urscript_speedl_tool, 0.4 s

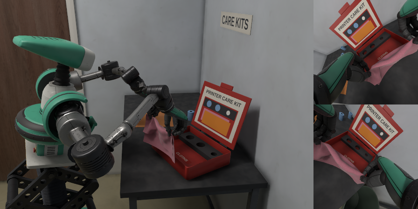R 62 505 951, -8 100 -2, 81 8 58, 0, tips 20 38 125, 20 52 121, 5 46 116, -11 42 110, -23 44 102. L -23 499 1109, -5 100 -6, -91 -7 -40, 0, tips 18 -38 125, 20 -52 121, 5 -44 115, -11 -42 111, -22 -45 101. Base. Camera 716, 0 37 93, 100 0 0

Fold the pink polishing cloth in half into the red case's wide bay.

speedl(in_tool([-0.001, -0.001, 0.000, 0.00, 0.00, 0.00]), a=5) # right
rq_move(255) # right
set_thumb([0.000, 0.000, 0.000]) # right
set_index([0.000, 0.000, 0.000]) # right
set_middle([0.000, 0.000, 0.000]) # right
set_ring([0.000, 0.000, 0.000]) # right
set_little([0.000, 0.000, 0.000]) # right
speedl(in_tool([0.000, 0.000, 0.000, 0.00, 0.00, 0.00]), a=5) # left
rq_move(255) # left
set_thumb([0.000, 0.000, 0.000]) # left
set_index([0.000, 0.000, 0.000]) # left
set_middle([0.000, 0.000, 0.000]) # left
set_ring([0.000, 0.000, 0.000]) # left
set_little([0.000, 0.000, 0.000]) # left
set_base([0.000, 0.000, 0.000])
